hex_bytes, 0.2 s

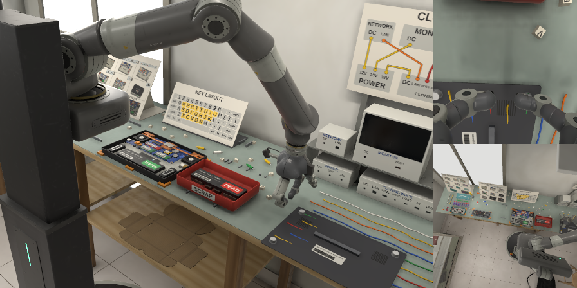R 263 704 1040, 1 100 2, 62 -2 79, 24, tips 0 -25 158, 30 124 158, 0 22 160, -30 125 157. Base. Camera 768, 2 45 89, 100 -6 0

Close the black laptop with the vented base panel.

59D7B88028107F97FDD78800800800800800800800800800800800800800800800
